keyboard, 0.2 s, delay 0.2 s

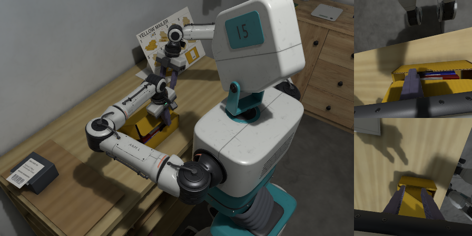R -45 867 1062, -16 97 -20, 78 0 -63, 47. L -36 933 918, 15 97 19, -62 25 -75, 0. Base. Camera 1025, 0 70 71, 100 0 0

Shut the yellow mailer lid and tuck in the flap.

R> a12 f10 s23 x41
